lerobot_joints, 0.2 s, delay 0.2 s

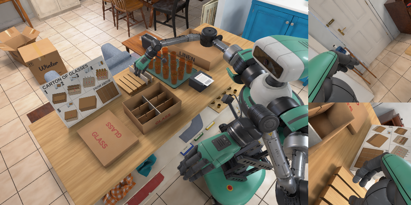R joints 119 75 -115 79 100 -47 -37, 589 -497 155, 18 -29 -94, 85 52 1, 22, tips 15 28 125, 24 65 126, 7 66 125, -10 40 66, -21 39 59. L joints 98 50 -36 98 54 -107 34, 525 307 455, 27 4 -96, -95 -17 -27, 96, tips 15 12 123, 21 -106 124, 4 -106 125, -13 -107 122, -28 -104 102. Torso joints 257. Base. Camera 679 534 1029, -10 -65 -75, -97 22 -5
{"right_j1.pos": 119.4, "right_j2.pos": 74.6, "right_j3.pos": -114.6, "right_j4.pos": 79.1, "right_j5.pos": 100.1, "right_j6.pos": -47.3, "right_j7.pos": -36.7, "right_grip.pos": 23, "right_thumb_x.pos": 15.1, "right_thumb_y.pos": 28.1, "right_thumb_z.pos": 124.7, "right_index_x.pos": 23.7, "right_index_y.pos": 65.1, "right_index_z.pos": 125.6, "right_middle_x.pos": 6.6, "right_middle_y.pos": 65.8, "right_middle_z.pos": 124.9, "right_ring_x.pos": -9.7, "right_ring_y.pos": 40.3, "right_ring_z.pos": 65.8, "right_little_x.pos": -21.0, "right_little_y.pos": 39.4, "right_little_z.pos": 59.5, "left_j1.pos": 98.0, "left_j2.pos": 50.3, "left_j3.pos": -36.2, "left_j4.pos": 98.4, "left_j5.pos": 54.2, "left_j6.pos": -107.1, "left_j7.pos": 34.4, "left_grip.pos": 100, "left_thumb_x.pos": 15.0, "left_thumb_y.pos": 12.0, "left_thumb_z.pos": 123.1, "left_index_x.pos": 21.1, "left_index_y.pos": -105.7, "left_index_z.pos": 124.2, "left_middle_x.pos": 4.0, "left_middle_y.pos": -106.2, "left_middle_z.pos": 125.3, "left_ring_x.pos": -12.5, "left_ring_y.pos": -106.9, "left_ring_z.pos": 121.5, "left_little_x.pos": -28.1, "left_little_y.pos": -104.4, "left_little_z.pos": 102.2, "t1.pos": 257.1, "forward.pos": 0.0, "left.pos": 0.0, "turn_left.pos": 0.0}

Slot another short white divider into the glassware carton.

{"right_j1.pos": 113.8, "right_j2.pos": 68.0, "right_j3.pos": -112.4, "right_j4.pos": 53.5, "right_j5.pos": 117.4, "right_j6.pos": -51.3, "right_j7.pos": -60.3, "right_grip.pos": 23, "right_thumb_x.pos": 15.1, "right_thumb_y.pos": 28.2, "right_thumb_z.pos": 124.7, "right_index_x.pos": 23.7, "right_index_y.pos": 64.5, "right_index_z.pos": 125.4, "right_middle_x.pos": 6.8, "right_middle_y.pos": 65.8, "right_middle_z.pos": 124.8, "right_ring_x.pos": -9.7, "right_ring_y.pos": 40.3, "right_ring_z.pos": 65.7, "right_little_x.pos": -20.7, "right_little_y.pos": 39.4, "right_little_z.pos": 59.6, "left_j1.pos": 97.9, "left_j2.pos": 50.3, "left_j3.pos": -36.2, "left_j4.pos": 98.4, "left_j5.pos": 54.2, "left_j6.pos": -107.0, "left_j7.pos": 34.4, "left_grip.pos": 100, "left_thumb_x.pos": 15.0, "left_thumb_y.pos": 12.0, "left_thumb_z.pos": 123.1, "left_index_x.pos": 21.1, "left_index_y.pos": -105.7, "left_index_z.pos": 124.2, "left_middle_x.pos": 4.0, "left_middle_y.pos": -106.2, "left_middle_z.pos": 125.3, "left_ring_x.pos": -12.6, "left_ring_y.pos": -106.9, "left_ring_z.pos": 121.5, "left_little_x.pos": -28.1, "left_little_y.pos": -104.4, "left_little_z.pos": 102.2, "t1.pos": 257.3, "forward.pos": -0.2, "left.pos": -0.2, "turn_left.pos": 0.0}
